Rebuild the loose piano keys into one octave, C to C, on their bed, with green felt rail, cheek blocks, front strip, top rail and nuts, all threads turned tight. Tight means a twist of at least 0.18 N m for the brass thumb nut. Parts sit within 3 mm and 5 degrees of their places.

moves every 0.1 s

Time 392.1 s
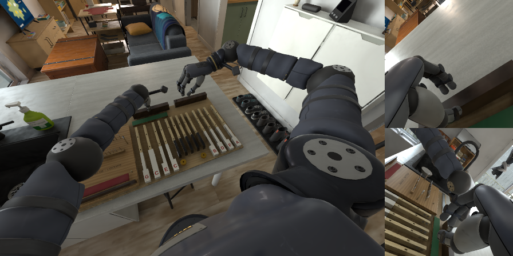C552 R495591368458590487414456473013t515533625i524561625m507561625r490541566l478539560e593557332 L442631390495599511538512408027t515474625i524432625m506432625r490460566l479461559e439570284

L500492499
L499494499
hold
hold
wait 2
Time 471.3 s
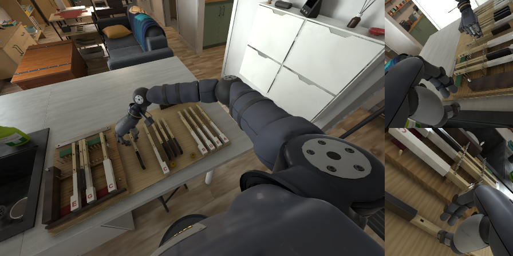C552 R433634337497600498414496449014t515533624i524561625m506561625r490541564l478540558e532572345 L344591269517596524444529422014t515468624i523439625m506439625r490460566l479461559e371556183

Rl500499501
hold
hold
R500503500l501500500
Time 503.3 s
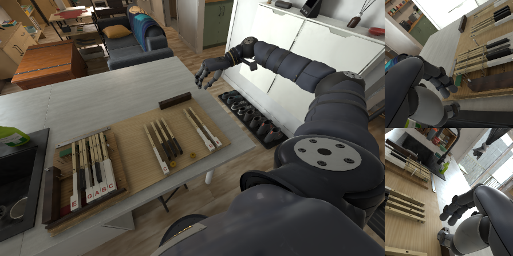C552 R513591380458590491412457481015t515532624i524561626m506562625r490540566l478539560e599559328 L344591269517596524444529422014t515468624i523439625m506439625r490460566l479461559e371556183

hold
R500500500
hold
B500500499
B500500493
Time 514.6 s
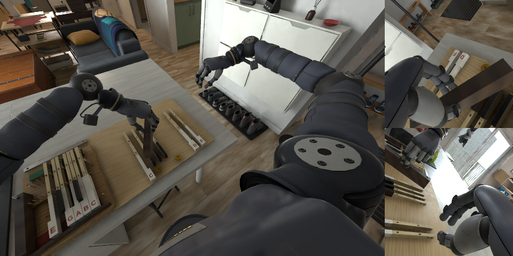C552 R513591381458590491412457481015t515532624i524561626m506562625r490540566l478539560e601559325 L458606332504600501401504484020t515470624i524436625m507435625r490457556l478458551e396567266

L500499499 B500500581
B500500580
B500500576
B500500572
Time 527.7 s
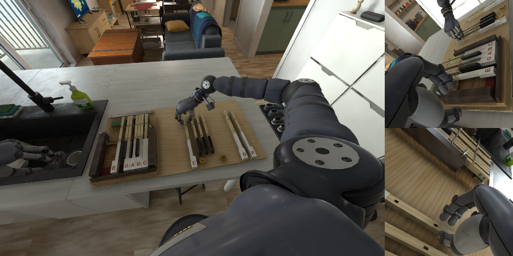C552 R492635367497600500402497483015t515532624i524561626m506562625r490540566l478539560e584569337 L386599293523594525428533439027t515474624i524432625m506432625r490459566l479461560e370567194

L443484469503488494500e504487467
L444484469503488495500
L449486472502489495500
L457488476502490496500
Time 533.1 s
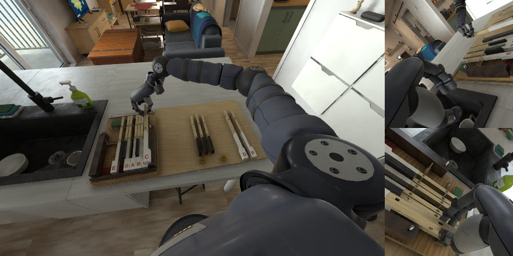C552 R445613362498600495402497483006t515535624i523556626m506556625r489543556l478542551e548565347 L356591277525590535447543427027t515474624i524432625m506432625r490460566l479461560e372562180

R437489492499500500500e438495497
R437489492499500500500e435493492
R437489493499501500500
R440490493499501501500
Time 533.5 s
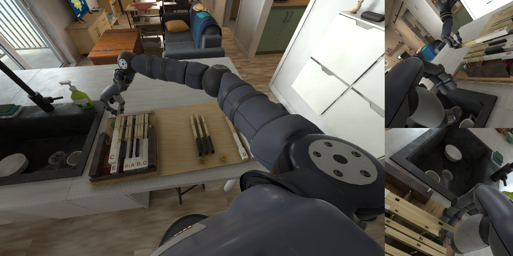C552 R418609358499600493401497483006t515535624i523556626m506556625r489543556l478542551e520563344 L356591277525590535447543427027t515474624i524432625m506432625r490460566l479461560e372562180

R449497494499500501500
R461506495
R476517497
R489526500
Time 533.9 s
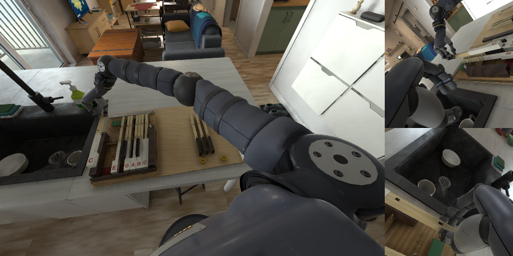C552 R403613356498600492402497483006t515535624i523556626m506556625r489543556l478542551e500563335 L356591277525590535447544427027t515474624i524432625m506432625r490460566l479461560e373562181

R497528501
R499525501
R500519501
R501512500
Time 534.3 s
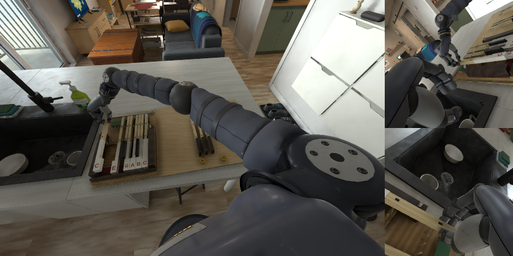C552 R403622357498600492402497483006t515535624i523556626m506556625r489543556l478542551e496568331 L356591277525590535447544427027t515474624i524432625m506432625r490460566l479461560e372562180

R500505499
hold
hold
hold
R501500501500501500500
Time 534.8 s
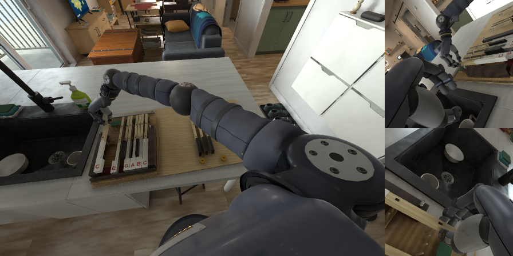C552 R402623357498600492402497483006t515535624i523556626m506556625r489543556l478542551e496568331 L356591277525590535447544427027t515474624i524432625m506432625r490460566l479461560e372562180

R501501500499502501500
R501503500
R501505500
R500506500
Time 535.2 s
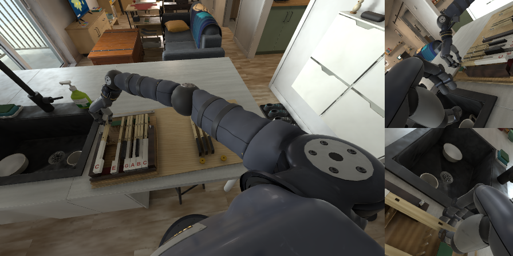C552 R403624357497600492401496485006t515535624i523556626m506556625r489543556l478542551e497570331 L356591277525590535447544427027t515474624i524432625m506432625r490460566l479461560e372562180

R500505499
R500504500
R501503500
R500502500
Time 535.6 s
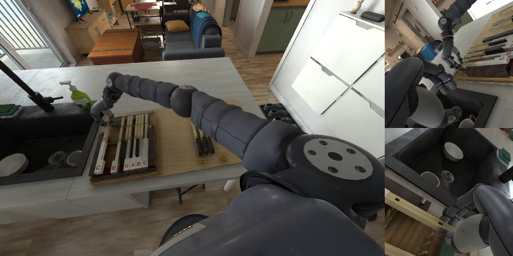C552 R403627357497600491401496485006t515535624i523556626m506556625r489543556l478542551e497571331 L356591277525590535447544427027t515474624i524432625m506432625r490460566l479461560e372562180

hold
hold
hold
R501503500501500500500
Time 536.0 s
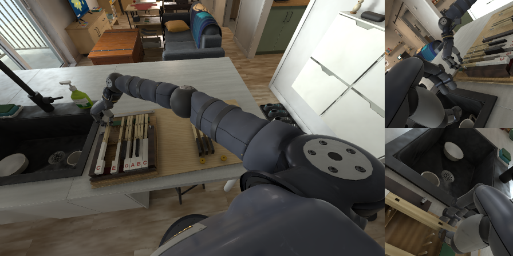C552 R403627357497600492401496485006t514535624i523556626m506556625r489543556l478542551e496571330 L356591277525590535447544427027t515474624i524432625m506432625r490460566l479461560e372562180

R501507500
R501509500
R500509500
R500507500
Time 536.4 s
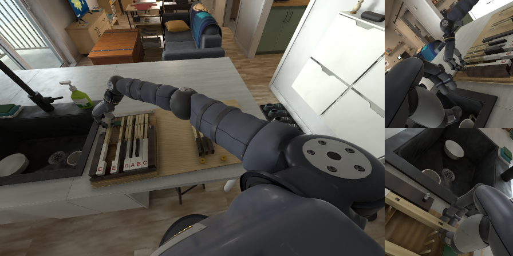C552 R403630357497600493401496485006t514535624i523556626m506556625r489543556l478542551e496572329 L356591277525590535447544427027t515474624i524432625m506432625r490460566l479461560e372562180

R500504500t502516495i499491497m500494498
Rt501506498i500497499m500498499
Rt500499500i500501500m500501500
Rt500498500i499502500m500502500
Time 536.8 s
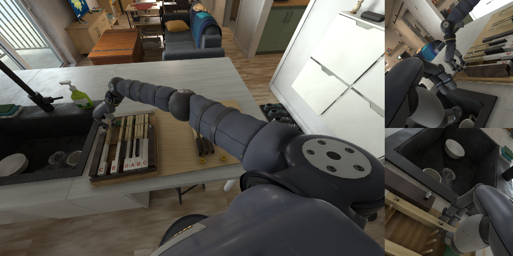C552 R403631357497600492401496485008t515534624i524557626m506557625r489543556l478542551e495572329 L356591277525590535447544427027t515474624i524432625m506432625r490460566l479461560e372562180

Rt500497500i499503500m500503500
hold
Rt500499500i500502500r500500501
Rt500501500i500503499m500501500r501497503l500499501
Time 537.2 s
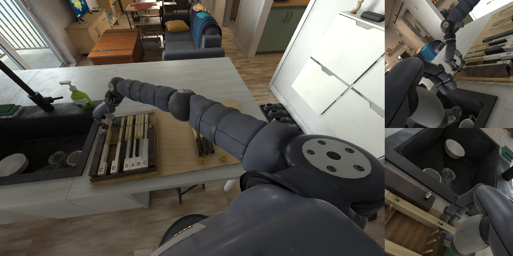C552 R403631357497600492401496485014t514531624i523560626m506560625r490542556l478542551e495572329 L356591277525590535447544427027t515474624i524432625m506432625r490460566l479461560e372562180

Rr500498506l501498505
Ri501501500m500501500r500499504l501497505
Rr500500503l501499505
Rr500500502l500500504
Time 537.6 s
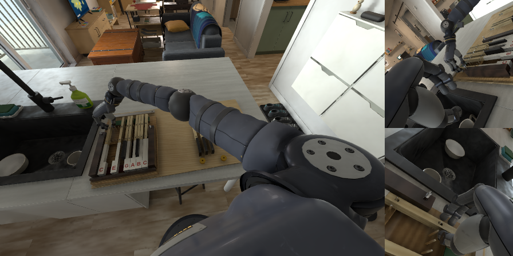C552 R403631357497600492401496485014t515532624i524561626m506561625r490540562l479539556e495572329 L356591277525590535447544427027t515474624i524432625m506432625r490460566l479461560e372562180

Rr500500502
Rr500500502
R501496500r500500502l501500501
R501491500r500500502
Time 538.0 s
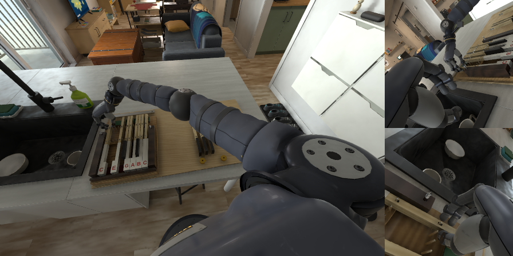C552 R403630357497600492401496485014t515532624i524561626m506561625r490540564l479539559e496572329 L356591277525590535447544427027t515474624i524432625m506432625r490460566l479461560e372562180

R502484500r500500502e507490509
R506479500
R515478502501499500500
R526481503501498500500
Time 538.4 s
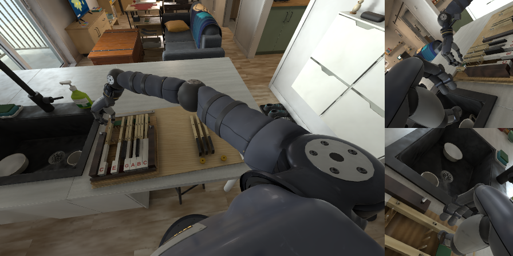C552 R407622357497600494401496484014t515532624i524561626m506561625r490540566l479539559e502569335 L356591277526590535447544427027t515474624i524432625m506432625r490460566l479461560e373562180

R540487505500497500500
R551493506500497500500
R559497507500497500500e561501521
R561499507500497500500e560499516
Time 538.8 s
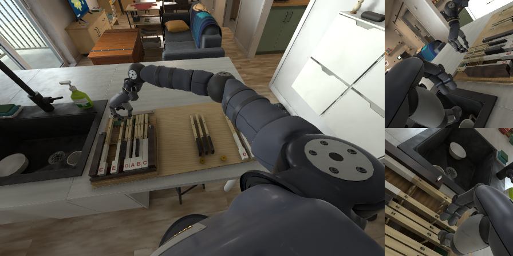C552 R429619360497600495402496480014t515532624i524561626m506561625r490540566l479539559e525568344 L356591277526590535447544427027t515474624i524432625m506432625r490460566l479461560e372562180

R562501507500496500500
R562501507500496500500
R562500507500496500500
R562500507501496500500e555496497
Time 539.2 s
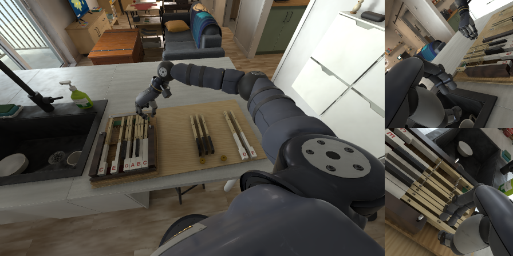C552 R455619362497600496403496474014t515532624i524561626m506561625r490540566l479539559e550569347 L356591277526590535447544427027t515474624i524432625m506432625r490460566l479461560e372562180

R563501508501496500500
R563501508500497499500
R562501508500497499500
R561500508500496500500
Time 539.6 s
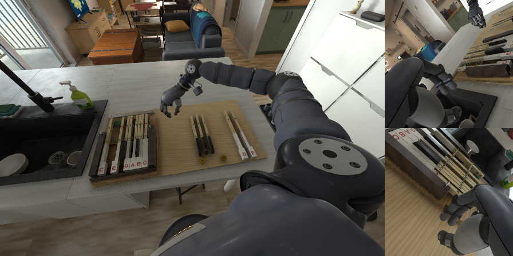C552 R481619365497600497405496470014t515532624i524561626m506561625r490540566l479539559e572567342 L356591277526590535447544427027t515474624i524432625m506432625r490460566l479461560e372562180

R562500508500496500500
R562501507501496500500
R559502507501497500500e536489481
R555504506500497500500e531487482
